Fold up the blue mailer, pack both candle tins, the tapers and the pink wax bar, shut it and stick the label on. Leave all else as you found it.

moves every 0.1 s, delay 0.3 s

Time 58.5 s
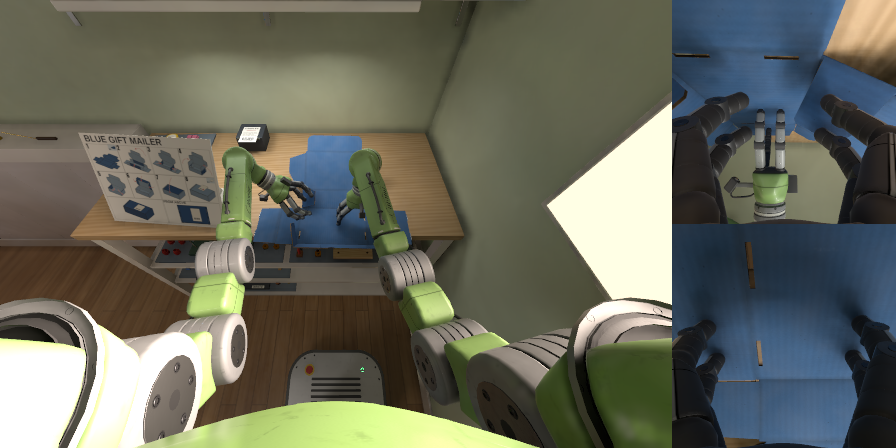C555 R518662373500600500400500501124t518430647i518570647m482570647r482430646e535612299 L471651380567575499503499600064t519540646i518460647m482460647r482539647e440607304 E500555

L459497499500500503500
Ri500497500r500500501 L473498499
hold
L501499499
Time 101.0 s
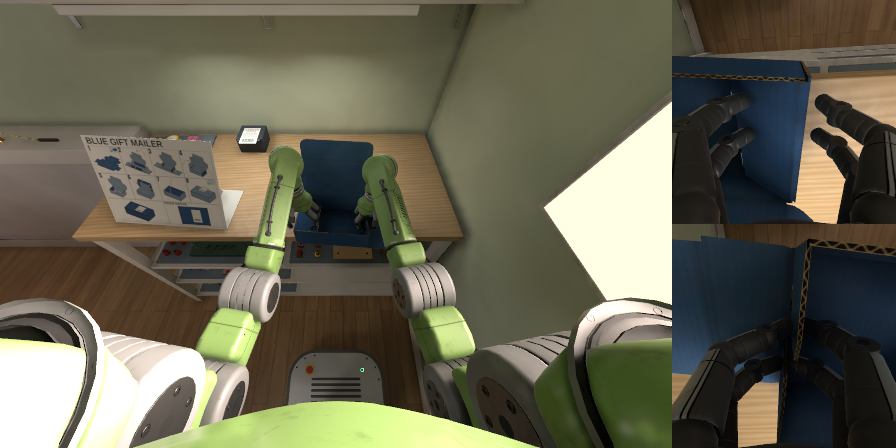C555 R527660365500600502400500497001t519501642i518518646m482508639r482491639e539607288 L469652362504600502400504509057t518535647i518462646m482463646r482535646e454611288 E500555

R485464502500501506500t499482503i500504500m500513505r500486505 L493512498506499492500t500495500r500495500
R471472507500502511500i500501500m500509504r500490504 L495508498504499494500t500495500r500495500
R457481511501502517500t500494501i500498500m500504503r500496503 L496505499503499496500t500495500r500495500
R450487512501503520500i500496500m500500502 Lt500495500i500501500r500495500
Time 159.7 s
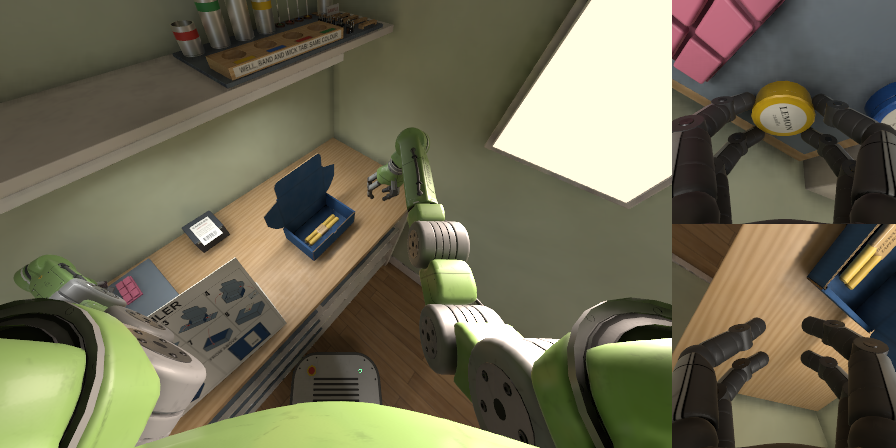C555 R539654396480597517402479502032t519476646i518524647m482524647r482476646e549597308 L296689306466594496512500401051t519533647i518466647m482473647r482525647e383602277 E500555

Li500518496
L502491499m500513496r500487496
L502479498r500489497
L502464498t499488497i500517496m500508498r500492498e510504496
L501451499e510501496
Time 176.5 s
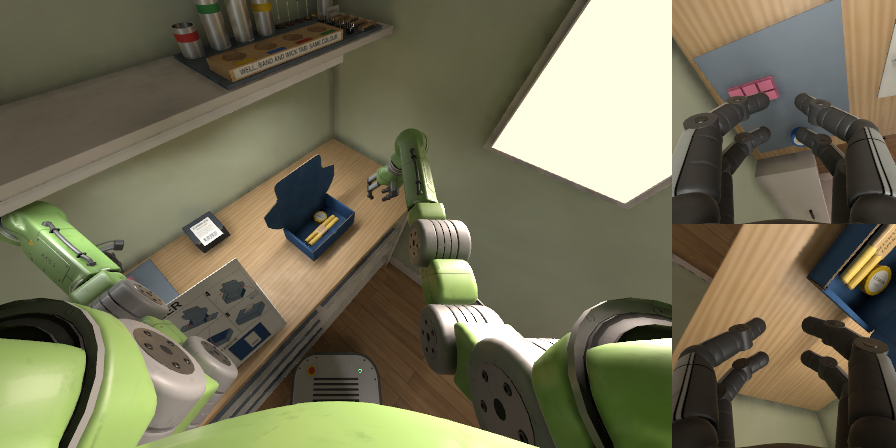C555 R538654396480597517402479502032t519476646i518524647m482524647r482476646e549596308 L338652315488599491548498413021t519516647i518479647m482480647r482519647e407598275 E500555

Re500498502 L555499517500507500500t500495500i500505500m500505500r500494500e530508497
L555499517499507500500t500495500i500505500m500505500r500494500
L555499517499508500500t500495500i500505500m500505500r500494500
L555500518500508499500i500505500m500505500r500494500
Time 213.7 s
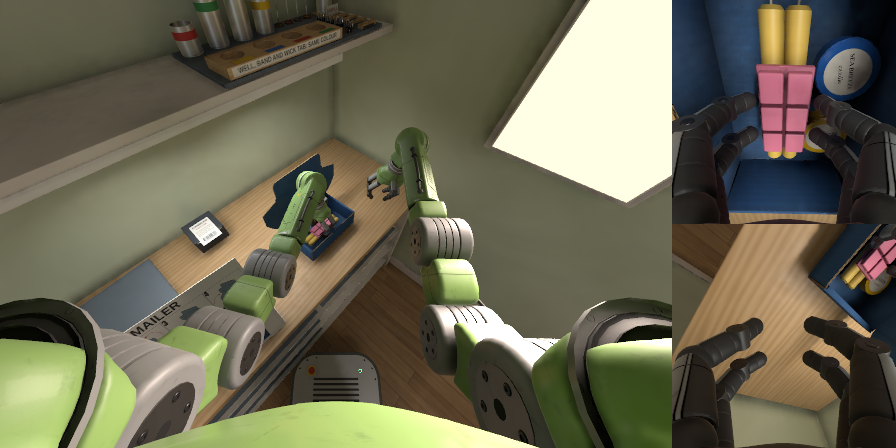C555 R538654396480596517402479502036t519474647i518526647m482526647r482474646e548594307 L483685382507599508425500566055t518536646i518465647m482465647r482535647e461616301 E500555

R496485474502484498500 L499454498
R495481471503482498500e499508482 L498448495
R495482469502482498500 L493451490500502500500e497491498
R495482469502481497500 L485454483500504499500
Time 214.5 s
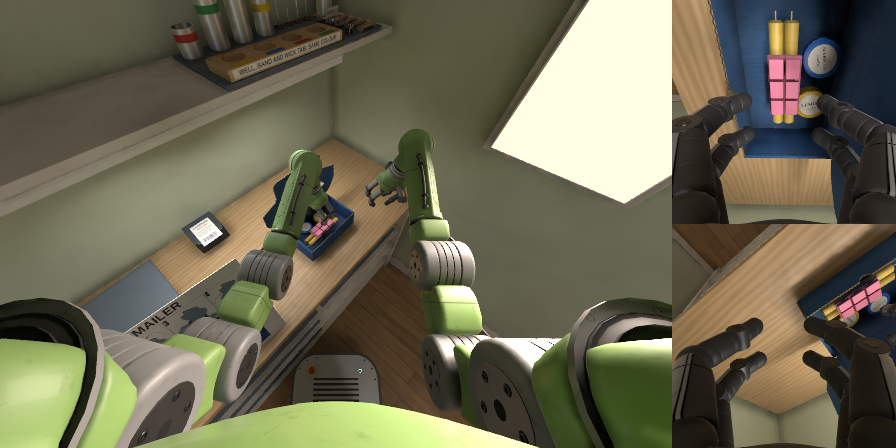C555 R536646382479597515406484471036t519474647i518526647m482526647r482474646e547599296 L480662379508599509426500568058t518537646i518463647m482463647r482537647e459613298 E500555

R495481469502480497500e498500484 L476460471500506499500e494489492
R495481469502480497500 L476460472500506499500
R496485474501484498500e499505489 L480467478501505498500
R498491486500491499500 L489481487
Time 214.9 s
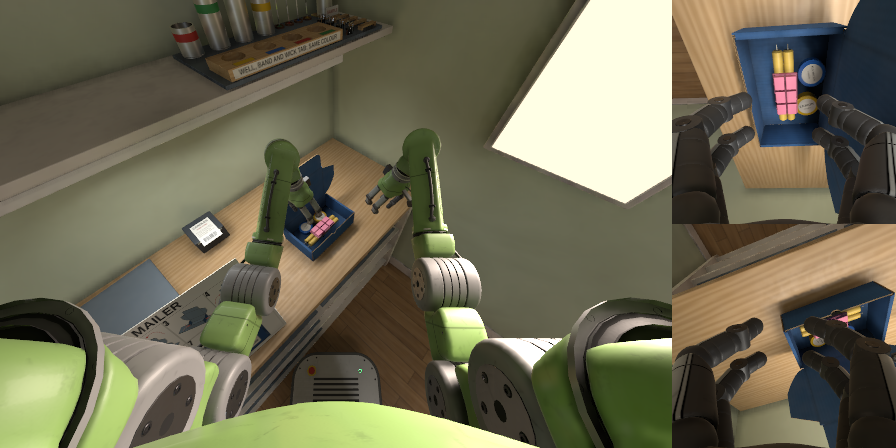C555 R534639370479597513416489447036t519474647i518526647m482526647r482474646e547598287 L471645368512599511432500573058t518537646i518463647m482463647r482537647e454611290 E500555

R500498495 L497495495499501500500
L500500500
hold
hold
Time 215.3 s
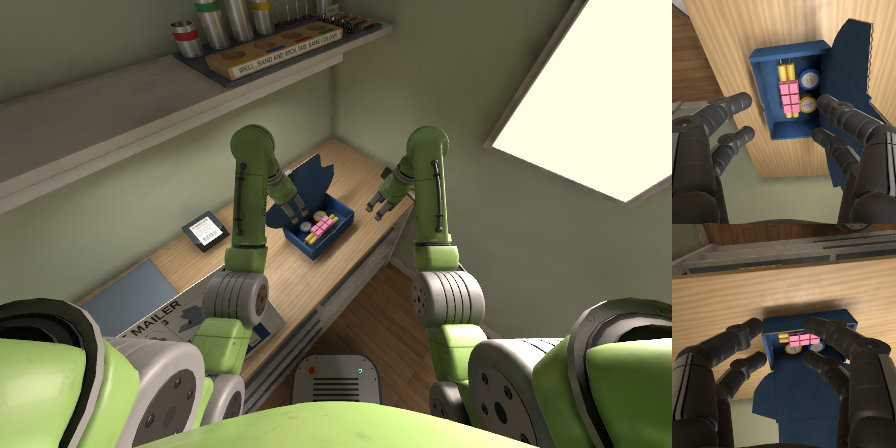C555 R533632361480597511429493430036t519474647i518526647m482526647r482474646e546599282 L464632360515598512436500577058t518537646i518463647m482463647r482537647e450606285 E500555

hold
L500499497
hold
hold
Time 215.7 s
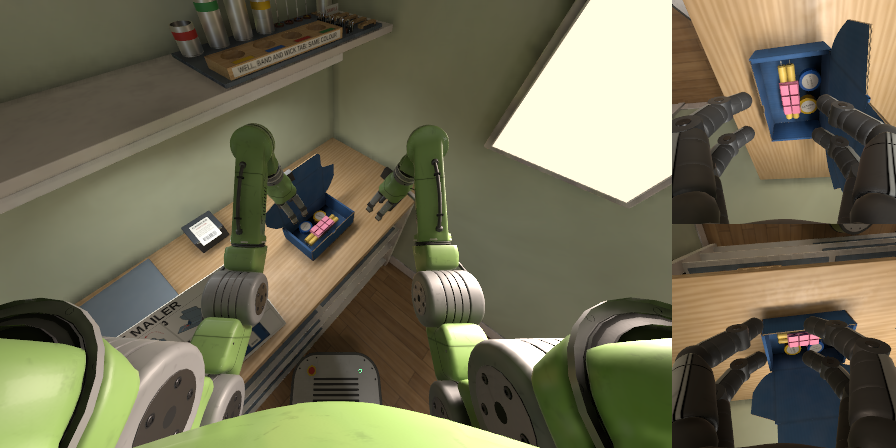C555 R533632360479597511429493430036t519474647i518526647m482526647r482474646e546599281 L464632360514598511437501577058t518537646i518463647m482463647r482537647e450605284 E500555

hold
hold
B501497504
L500499498 B502490511
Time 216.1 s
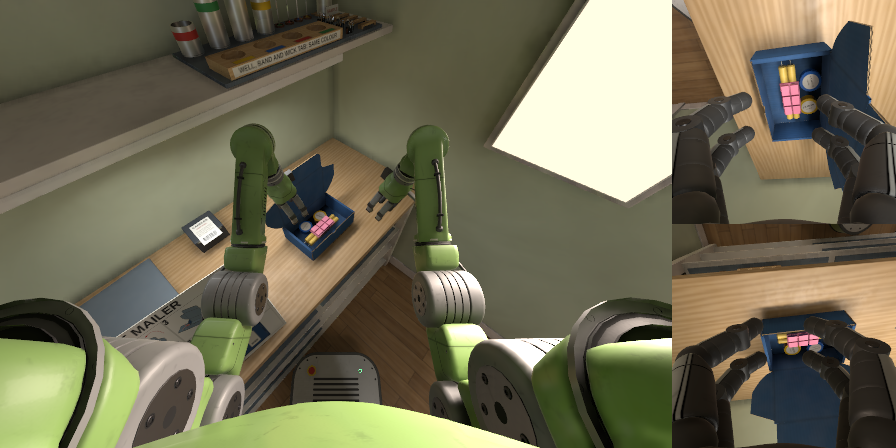C555 R533632360479597511429493430036t519474647i518526647m482526647r482474646e546599282 L464632360514598511437501577058t518537646i518463647m482463647r482537647e450605285 E500555

B503482520
B504474528
B506467537
B508459545
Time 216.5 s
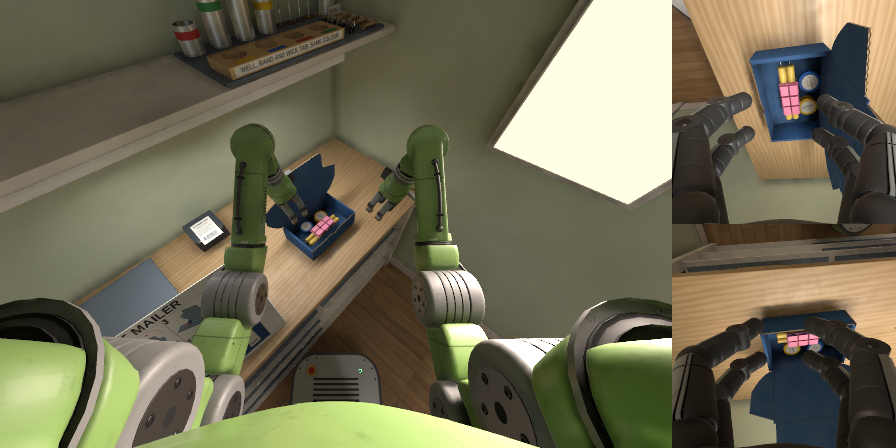C555 R533632360480597511429493430036t519474647i518526647m482526647r482474646e547599282 L464632360514598511437501577058t518537646i518463647m482463647r482537647e451605285 E500555

B510453552
B511448557
B513444563
B514440568
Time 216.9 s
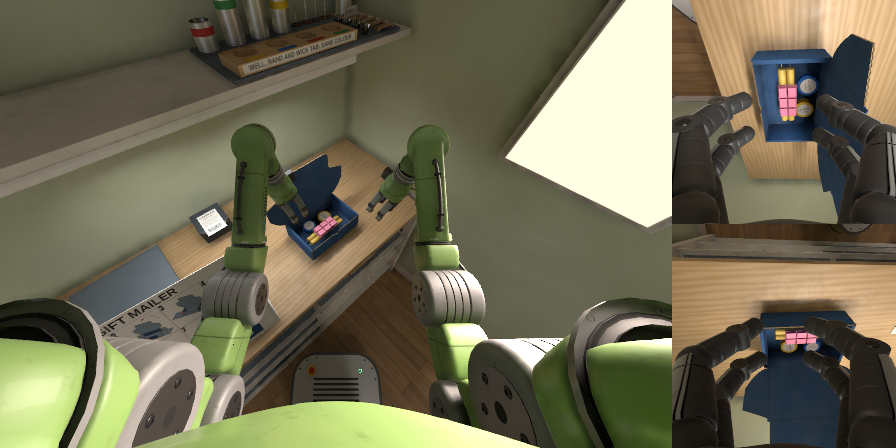C555 R533632361479597511429493430036t519474647i518526647m482526647r482474646e547599282 L465632360514598511437501577058t518537646i518463647m482463647r482537647e451605285 E500555

B514437571
B515435573
B515434575
B516434575
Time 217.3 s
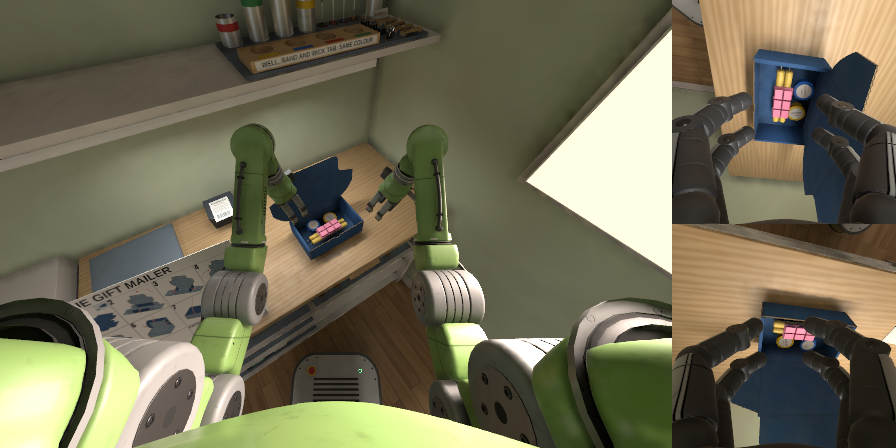C555 R533632361479597511429493430036t519474647i518526647m482526647r482474646e546599282 L464632360514598511437501577058t518537646i518463647m482463647r482537647e450605285 E500555

B515434574
B515436571
B514438569
B513442565
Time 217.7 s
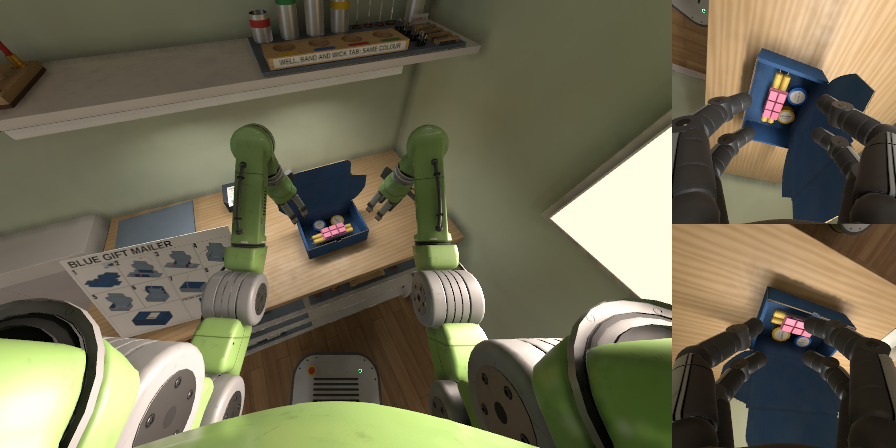C555 R533632361479597511429493430036t519474647i518526647m482526647r482474646e546599282 L464632360514598511437501577058t518537646i518463647m482463647r482537647e450605285 E500555

B511447560
B510453553
B509458547
B507464540
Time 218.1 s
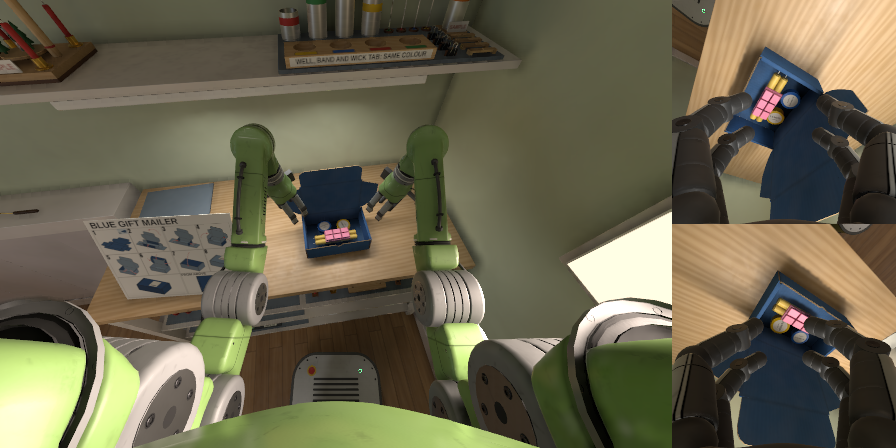C555 R532632361479597510429492430036t519474647i518526647m482526647r482474646e545599282 L464632360514598511437501577058t518537646i518463647m482463647r482537647e450605285 E500555

B505472532
B504480523
B502487514
hold
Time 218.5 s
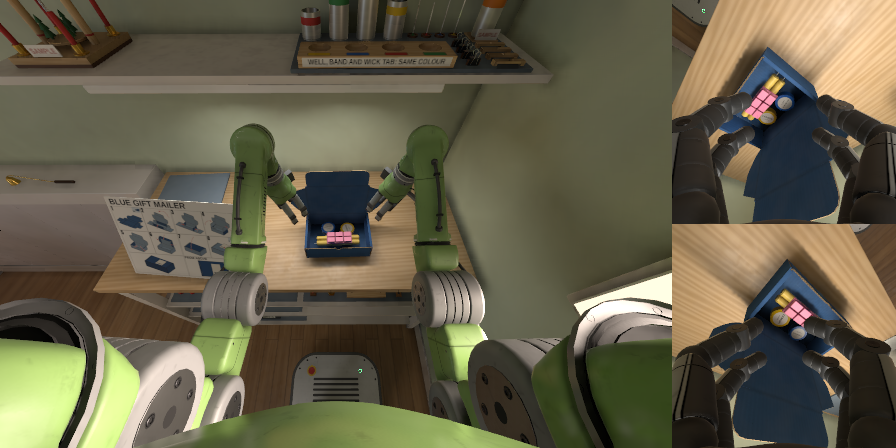C555 R532632360479597510429492430036t519474647i518526647m482526647r482474646e545599282 L464632360514598511437501577058t518537646i518463647m482463647r482537647e449605285 E500555

hold
hold
hold
hold
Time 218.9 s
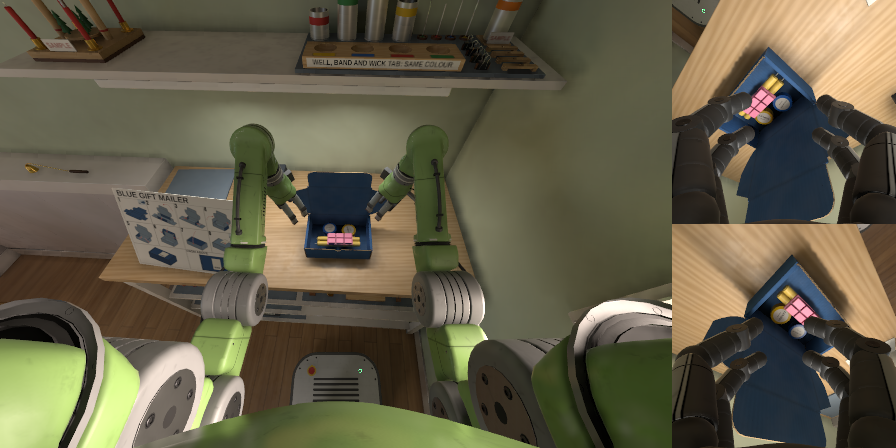C555 R532632360479597510429492430036t519474647i518526647m482526647r482474646e545599281 L463632360514598510437501577058t518537646i518463647m482463647r482537647e449605284 E500555

hold
hold
hold
hold
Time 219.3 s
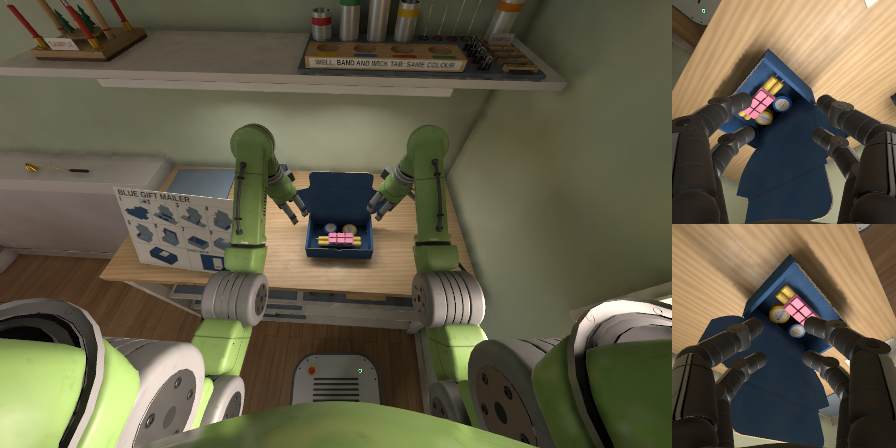C555 R533632360479597511429493430036t519474647i518526647m482526647r482474646e547599282 L464632360514598511437501577058t518537646i518463647m482463647r482537647e451605285 E500555

hold
hold
R500504499e500504502 L500504499e500504502
R500511499e500511502 L500511499e500511502
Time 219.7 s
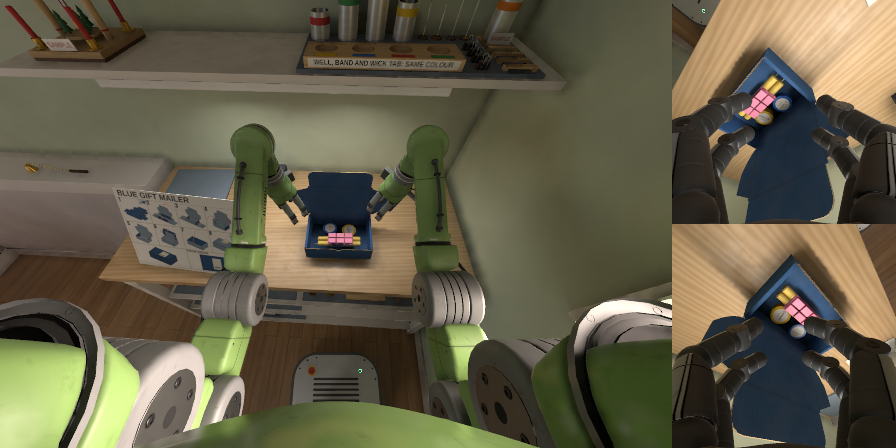C555 R533632360479597511429493430036t519474647i518526647m482526647r482474646e546599281 L464632360514598511437501577058t518537646i518463647m482463647r482537647e450605284 E500555

R500519499e500519501 L500518499e500519501
R500524499e500524501 L500524499e500524501
R500529499e500527500 L500529499e500529501
R500526499e500526501 L500526499e500527501
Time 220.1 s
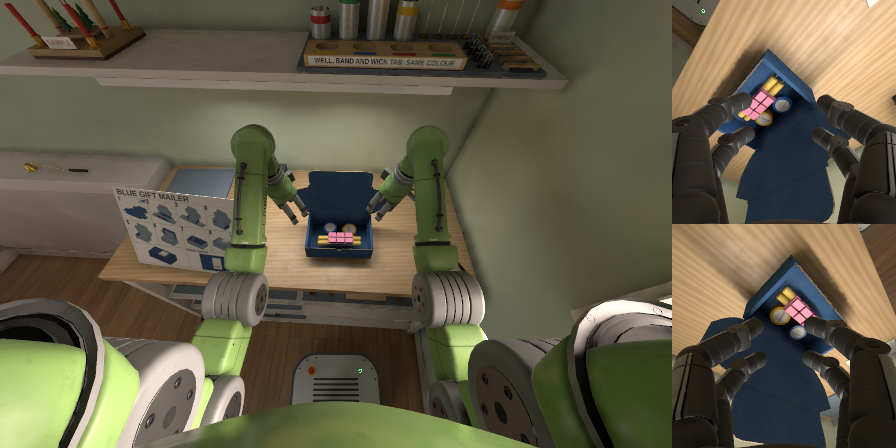C555 R533632360479597511429493430036t519474647i518526647m482526647r482474646e546599282 L464632360514598511437501577058t518537646i518463647m482463647r482537647e450605285 E500555

R500523499e500524501 L500523499e500524501
R500520499e500523501 L500521498e500522501
R500522498e500523501 L500522498e500523501
R500522498e500523501 L500521499e500522502
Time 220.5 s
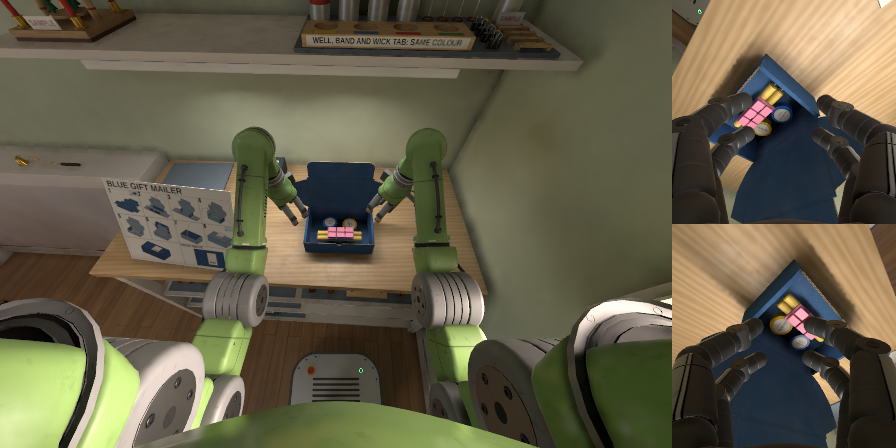C555 R533634360479597510429492430036t519474647i518526647m482526647r482474646e546600281 L464633360514598510437501577058t518537646i518463647m482463647r482537647e450607284 E500555

R500522499e500522501 L500522499e500522502
R500521499e500522502 L500522499e500522501
R500519499e500521502 L500519499e500521501
R500514499e499518503 L500514499e501517503
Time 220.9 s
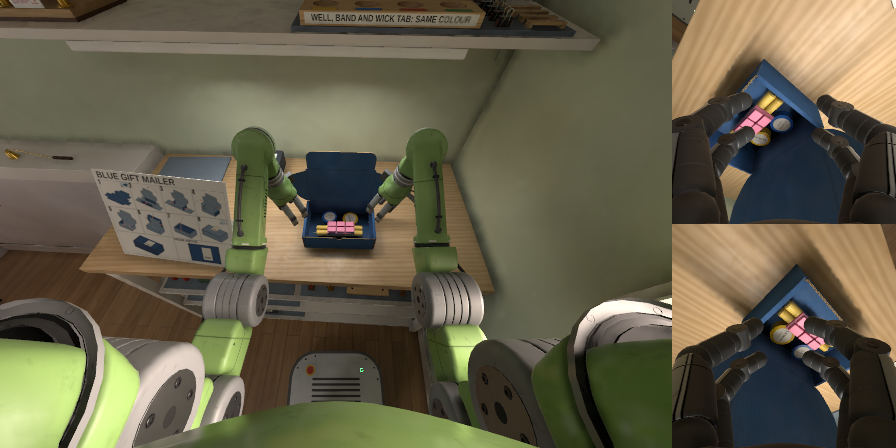C555 R533634360479597511429493430036t519474647i518526647m482526647r482474646e546600281 L464633360514598511437501577058t518537646i518463647m482463647r482537647e450606284 E500555

R500507499 L500506499
hold
hold
hold
